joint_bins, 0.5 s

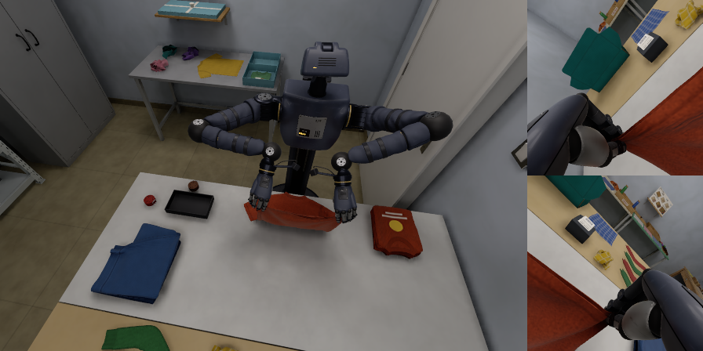R joints 96 47 -90 127 48 -90 78, 520 -161 1088, 18 -14 -97, 98 0 18, 0, tips 14 45 124, 23 53 126, 4 45 123, -13 47 121, -28 49 109. L joints 128 30 -126 124 59 -74 95, 522 142 1088, 17 25 -95, -98 1 -18, 0, tips 15 -40 125, 21 -51 126, 3 -47 125, -12 -47 122, -28 -49 109. Torso joints 731. Base. Camera 1017 -87 1908, -62 -9 -78, -16 99 2

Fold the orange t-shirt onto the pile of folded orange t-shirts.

134 132 127 147 133 118 139 0 128 128 128 128 128 128 128 128 128 128 128 128 128 128 128 133 131 132 147 131 118 138 0 128 128 128 128 128 128 128 128 128 128 128 128 128 128 128 125 151 128 128
